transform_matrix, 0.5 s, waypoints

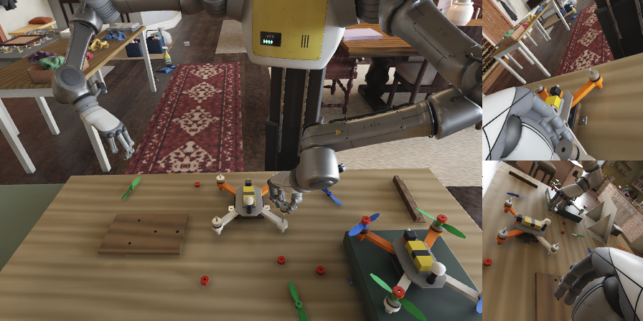R 492 -403 1038, 0 0 -100, 18 98 0, 39, tips 14 23 134, 26 78 135, 7 78 135, -11 43 71. L 438 102 932, 0 1 -100, 53 85 1, 19, tips 16 -33 134, 26 -68 135, 6 -68 135, -11 -47 60. Base. Camera 1029 220 1532, -74 -31 -59, -37 93 -3
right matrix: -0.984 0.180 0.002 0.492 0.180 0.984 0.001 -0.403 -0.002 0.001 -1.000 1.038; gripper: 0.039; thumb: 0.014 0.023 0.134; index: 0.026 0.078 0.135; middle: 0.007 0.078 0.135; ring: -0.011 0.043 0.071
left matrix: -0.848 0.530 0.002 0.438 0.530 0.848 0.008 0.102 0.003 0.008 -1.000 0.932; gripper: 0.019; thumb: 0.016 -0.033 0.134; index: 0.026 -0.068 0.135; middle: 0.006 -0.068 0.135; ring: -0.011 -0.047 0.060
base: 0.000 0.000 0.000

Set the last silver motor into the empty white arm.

right middle: 0.007 0.079 0.135
left matrix: -0.861 0.509 0.013 0.439 0.509 0.861 -0.008 0.099 -0.015 0.000 -1.000 0.920; gripper: 0.004; thumb: 0.017 -0.054 0.127; index: 0.024 -0.060 0.132; middle: 0.007 -0.056 0.130
